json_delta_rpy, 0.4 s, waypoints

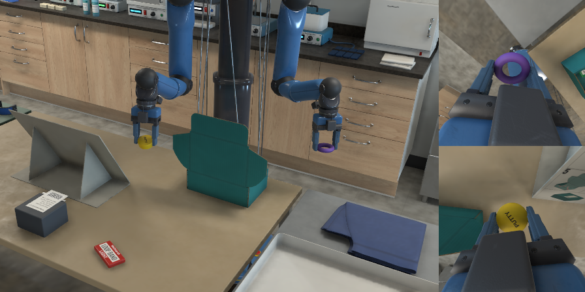R 396 -311 202, 14 -3 -99, -17 -98 0, 56. L 339 338 178, 6 3 -100, 18 -98 -2, 66. Base. Camera 2016 -48 1007, -89 0 -45, -2 100 3

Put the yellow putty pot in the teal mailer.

{"right": {"position": {"x": -0.2, "y": 0.0, "z": 0.6}, "grip": 0.49}, "left": {"position": {"x": -0.1, "y": 0.1, "z": 0.6}, "grip": 0.60}, "base": {"forward": -10.5, "left": 17.8, "turn_left": -2.8}}
